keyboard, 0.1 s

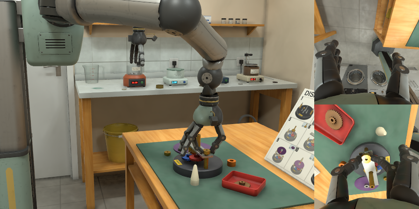R 160 369 1000, -1 100 0, -99 -1 -13, 18, tips 0 -19 144, 23 81 144, 0 16 145, -23 79 145. L -90 155 1671, 0 100 0, 28 0 -96, 126, tips 0 76 145, 23 -74 147, 0 -74 147, -23 -74 147. Base. Camera 1320, 0 22 98, 100 -1 0

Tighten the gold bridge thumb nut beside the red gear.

R> r1 w1 e11 x14 thumb 0 -11 5 index 0 2 0 middle 0 15 8
